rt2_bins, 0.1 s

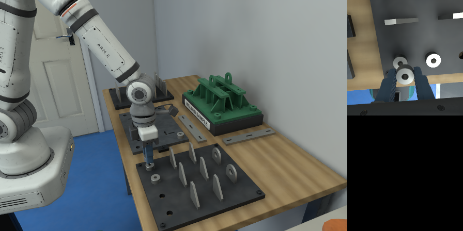R 444 -102 59, 0 -1 -100, 14 -99 1, 27. Base. Camera 407 -709 527, 17 86 -48, 98 -22 -3

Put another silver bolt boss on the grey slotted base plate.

0 125 145 126 128 128 128 255 128 128 128
